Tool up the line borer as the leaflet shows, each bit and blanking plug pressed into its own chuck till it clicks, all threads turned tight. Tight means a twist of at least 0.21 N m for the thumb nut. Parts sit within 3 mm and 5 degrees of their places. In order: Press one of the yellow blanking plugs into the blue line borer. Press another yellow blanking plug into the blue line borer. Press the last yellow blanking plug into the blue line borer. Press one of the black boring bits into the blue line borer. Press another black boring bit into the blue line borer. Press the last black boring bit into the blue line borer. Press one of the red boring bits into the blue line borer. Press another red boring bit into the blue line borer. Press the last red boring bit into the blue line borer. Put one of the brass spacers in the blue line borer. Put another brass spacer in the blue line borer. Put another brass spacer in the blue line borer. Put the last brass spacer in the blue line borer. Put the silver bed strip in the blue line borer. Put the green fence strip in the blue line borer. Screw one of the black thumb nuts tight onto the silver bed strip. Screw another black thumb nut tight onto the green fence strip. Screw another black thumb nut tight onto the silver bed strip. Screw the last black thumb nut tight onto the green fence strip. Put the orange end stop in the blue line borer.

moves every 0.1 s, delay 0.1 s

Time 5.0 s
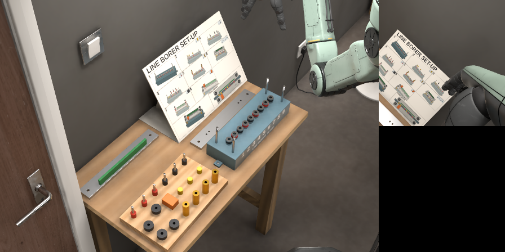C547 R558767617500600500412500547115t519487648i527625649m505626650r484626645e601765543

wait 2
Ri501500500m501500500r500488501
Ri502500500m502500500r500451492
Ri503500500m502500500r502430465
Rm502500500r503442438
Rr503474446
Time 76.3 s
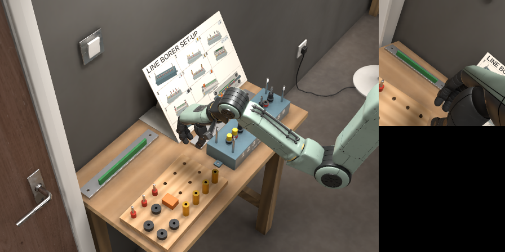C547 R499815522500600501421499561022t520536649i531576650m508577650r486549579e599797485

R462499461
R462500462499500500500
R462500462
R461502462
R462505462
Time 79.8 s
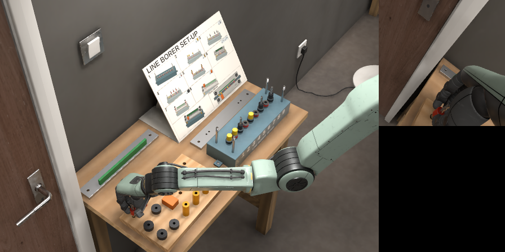C547 R456841478500600500421500561008t519541648i531569650m508568649r486550571e569783472

R507453508t502511497i499492497m500495498
R515453513t502513496r500501498
R522458520t502515496i498492497m499494498r500501499
R529467528
R534476532t502514496i498491497
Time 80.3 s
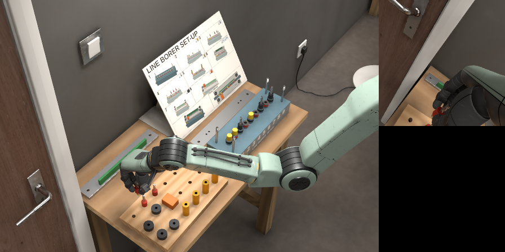C547 R462817484499600500421499561008t520541648i531568650m508568649r486551568e572785474

R537486535
R539493537
R540499538
R540501538
R539501538
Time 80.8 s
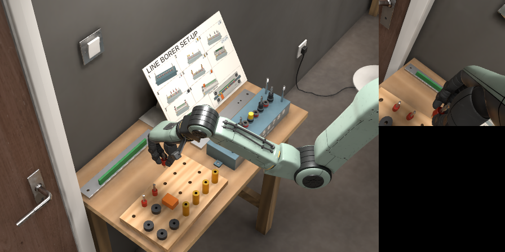C547 R482810503499600500421500561007t520542648i532568650m507567649r486551567e585792481

R539500537
R540500537
R539500537
R539501537
R539501537
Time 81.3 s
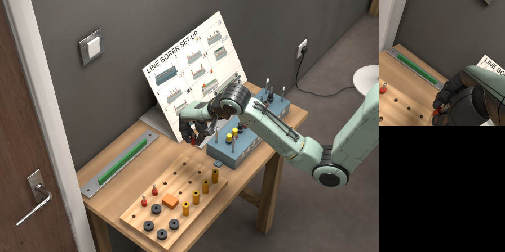C547 R504810525499600500421500561007t520542648i532568650m507567649r486551567e601797486

R539500537
R539500536
R539500536
R539500537
R539500537
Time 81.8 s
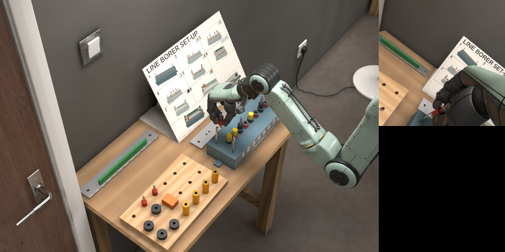C547 R525810546499600499421500561007t520542648i532568650m507567649r486551567e611799488

R538501535
R533507531
R526515524i497490497
R515526514
R505533506
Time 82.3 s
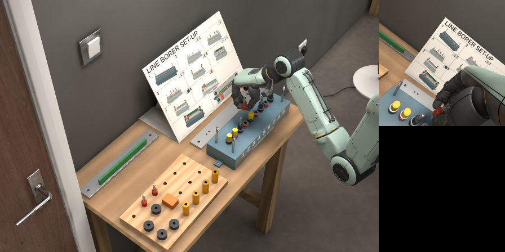C547 R544813564499600499421500561007t520542648i531568650m507567649r486551567e615799489

R501529501
R500519499
R500509499
Rt502511497m500497498
Rt501509498i498492497m500498499
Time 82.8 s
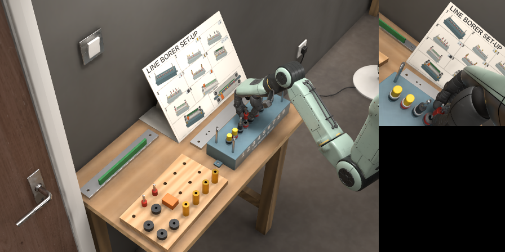C547 R546826565500600500421500561007t520541648i531568651m507567649r486551567e619799485

hold
hold
R500500499500500503500t502510497i499492497
R500501499500500505500
R500503500
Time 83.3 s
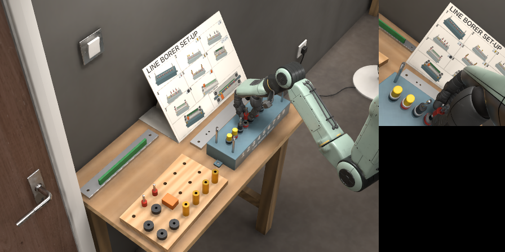C547 R546826565498600500421499561008t519541649i531568650m507567649r486551567e619799484

R501505500500500501500
R500506500
R500505500
R500503500
hold
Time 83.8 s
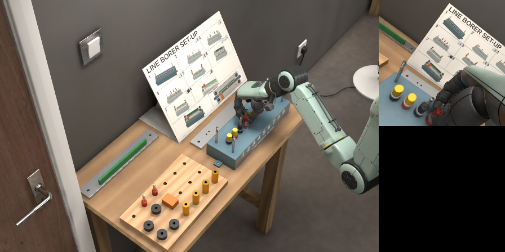C547 R546829565495600500421497561008t519541649i531568650m507567649r486551567e621800483

hold
R500506500t502512497i498491497m500497499
R500510500t502516495i497489496m500495498
R500513500t503519494i497488495m500494497
R500513500t503521492i497486494m500493496
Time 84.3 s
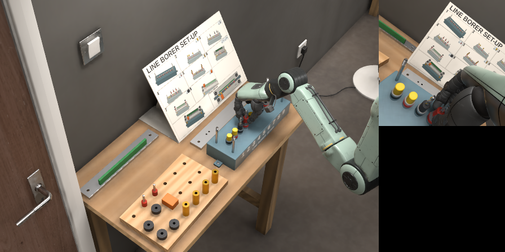C547 R546830565495600500421496561007t519541649i531568650m507567649r486551567e621800482

R500513500t504524492i497485494m500492497
R500512500t503524491
R500510500t503525491i498489496m500491496
R500509500
R500505500
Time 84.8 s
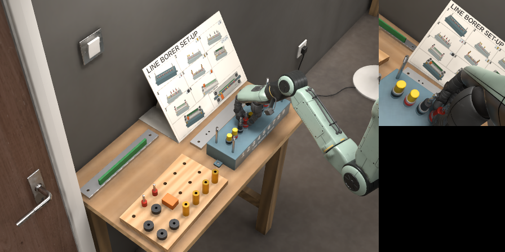C547 R546832565495600501421495561006t519541648i531567650m508566649r486551567e621800482

R500501500
R499499500
R499498500
hold
R499498500
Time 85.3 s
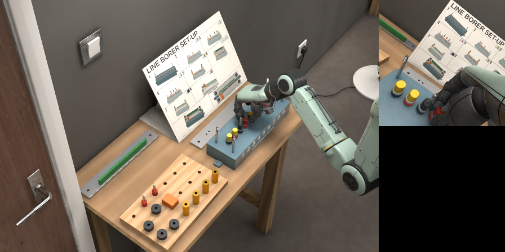C547 R546832565495600500421497561007t520541648i531568650m508567649r486551567e621800482

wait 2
Rt501513496i498494498m499495498
R500499500t500501500i500499500m500499500
Rt500499500i500501500m500501500
R500500500
Rt500500499i500501500m500501500
Rt500500499i500501500m500502500
Rt500496500i500505500m500506500r500500501
Rt500495500i499508499m500509500r500498506
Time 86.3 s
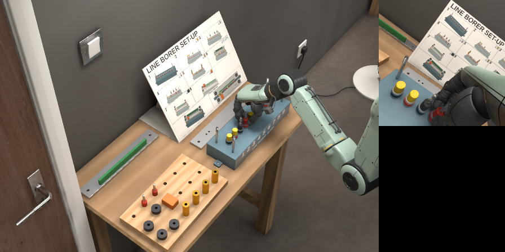C547 R546832565495600500421496561012t519539648i532570650m508569650r486551567e621800482

Ri499506499m500506500r500499506
R500498500t501500500i500503500r500499507
R500489500t500502500r500499506
R499478499r500498505
R495467495i500499500r500499503
